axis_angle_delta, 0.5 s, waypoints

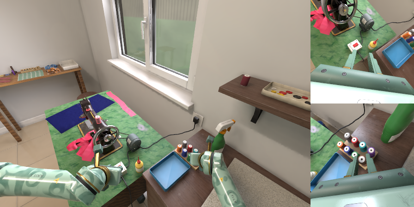R 589 -39 876, 64 18 -75, 26 -97 -1, 23. L 377 283 946, 66 14 -74, 21 -98 -1, 34. Base. Head 18 34. Camera 125 28 1476, 79 26 -56, 31 -95 0

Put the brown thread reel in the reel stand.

right position: -0.1 0.1 -0.3; gripper: 1.7
left position: 0.0 0.0 0.0
base: 0.0 0.0 0.0
head: -0.1 0.1
